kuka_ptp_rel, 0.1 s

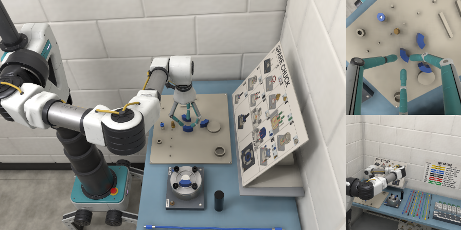R joints 95 26 -107 111 88 -75 61, 514 -11 63, 0 0 -100, 91 42 0, 32, tips 0 -22 199, 19 11 199, -20 12 200. Torso joints 410. Base. Camera 591 -821 1073, -10 64 -76, 99 5 -9

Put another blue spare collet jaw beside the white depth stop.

PTP_REL {A1 -0.89, A2 -0.19, A3 -0.52, A4 -0.22, A5 -1.05, A6 0.57, A7 0.24}
GRIP(32.3)
